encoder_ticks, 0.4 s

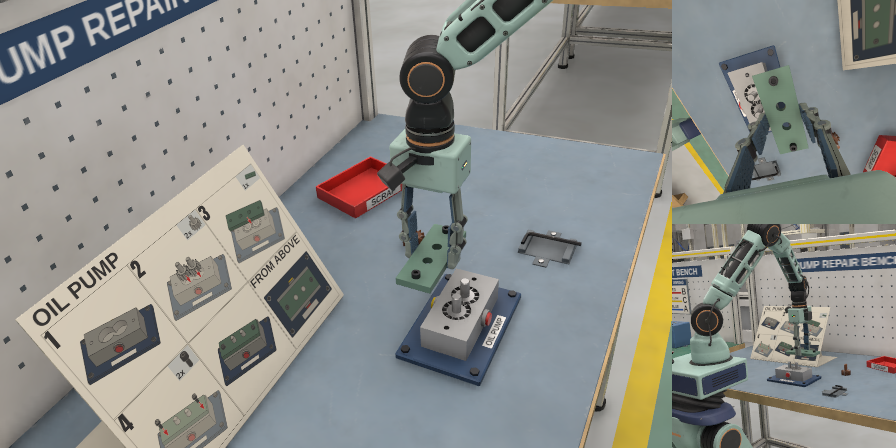R joints 40 35 42 108 -31 49 -73, 495 -60 127, 1 0 -100, 100 1 1, 53. Torso joints 360. Base. Camera 194 620 702, 47 -68 -57, -86 -50 -11
2501,2445,2523,3276,1697,2601,1223,53,360,0,0,2048

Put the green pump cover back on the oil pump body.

2512,2389,2528,3393,1705,2538,1254,40,360,0,0,2048
